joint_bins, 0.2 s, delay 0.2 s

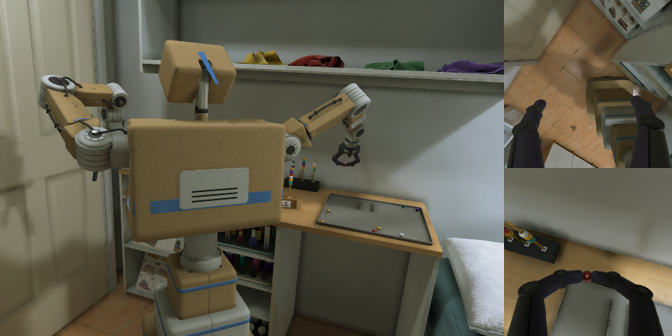R joints 15 125 -53 84 -19 22 -145, 304 -774 152, 49 -29 -82, -50 -87 1, 9, tips 0 -14 129, 0 12 130. L joints 122 26 -106 98 -84 25 -110, 409 216 137, 0 0 -100, 0 -100 0, 126, tips 0 75 146, 0 -74 147. Torso joints 388. Base. Camera -936 276 521, 88 -41 -25, -41 -91 5

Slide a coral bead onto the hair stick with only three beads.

104 129 155 118 131 142 121 0 128 128 128 128 128 128 128 128 128 128 128 128 128 255 128 128 128 128 128 128 128 128 128 128
